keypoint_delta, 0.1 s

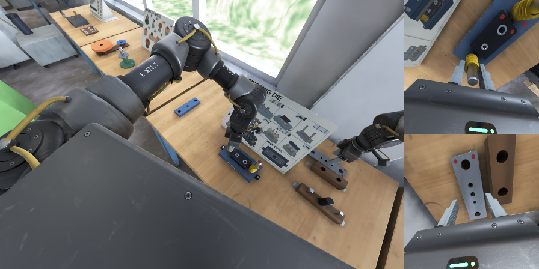R 639 617 249, 0 100 0, -74 0 -68, 63. L 144 583 303, 0 100 0, -28 0 -96, 31. Base. Camera 676, 0 85 53, 100 0 0

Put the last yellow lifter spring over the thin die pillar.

R500500500 L499514499510500531492500471
